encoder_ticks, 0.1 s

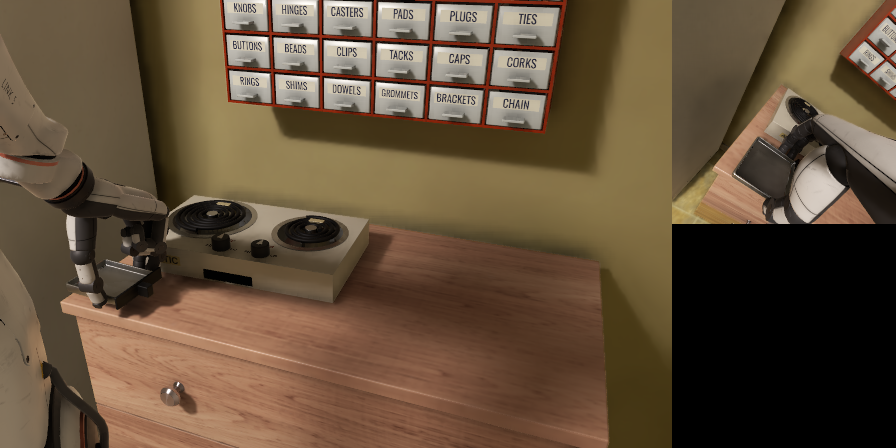R joints -62 -4 132 -60 37 72, 348 390 51, 1 1 -100, 94 34 1, 79, tips 21 16 177, 34 117 178, 9 117 178, -14 59 81, -31 58 74. Torso joints 537. Base. Camera 7 -363 505, 66 61 -43, 68 -74 0
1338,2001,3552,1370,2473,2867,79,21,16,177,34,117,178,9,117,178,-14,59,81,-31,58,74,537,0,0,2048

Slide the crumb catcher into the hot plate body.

1325,1994,3528,1358,2582,2901,65,23,42,174,33,104,177,9,102,176,-14,59,80,-30,58,73,537,0,0,2048
